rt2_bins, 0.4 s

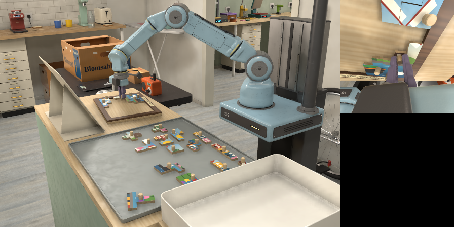R 530 -406 896, -1 0 -100, 21 -98 0, 10. Base. Camera 1134 1109 1417, -46 -81 -36, -86 50 -2

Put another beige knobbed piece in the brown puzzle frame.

0 128 128 127 128 128 128 255 128 128 128
